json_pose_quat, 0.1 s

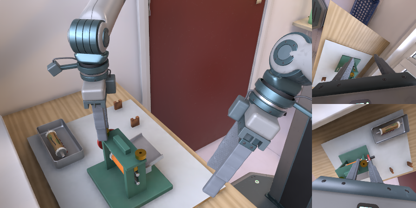R 657 -212 927, 0 0 -100, -47 -88 0, 34. L 556 93 986, 46 -13 -88, 70 66 26, 80. Base. Camera 853 365 1428, -43 -69 -58, -84 53 -1
{"right": {"position": [0.657, -0.212, 0.927], "rotation": [0.001, 0.971, -0.240, -0.001], "gripper": 0.034}, "left": {"position": [0.556, 0.093, 0.986], "rotation": [0.242, 0.411, 0.878, 0.037], "gripper": 0.080}, "base": [0.000, 0.000, 0.000]}

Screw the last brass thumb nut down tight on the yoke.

{"right": {"position": [0.656, -0.212, 0.927], "rotation": [-0.001, 0.997, 0.080, -0.001]}, "left": {"position": [0.556, 0.094, 0.986]}}
